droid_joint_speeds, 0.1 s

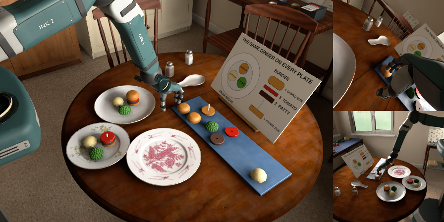R joints -9 68 92 -17 0, 646 111 73, 0 0 -100, 99 16 0, 62, tips 15 8 125, 24 85 126, 7 85 125. Torso joints 778. Base. Camera 115 -616 817, 43 62 -65, 82 -57 0

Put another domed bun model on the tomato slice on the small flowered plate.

[0.02, 0.33, -0.74, 0.41, 0.00, 0.35, 0.000, 0.000, 0.000, 0.000, 0.000, 0.000, 0.000, 0.000, 0.000, 0.000, 0.000, 0.000, 0.00]
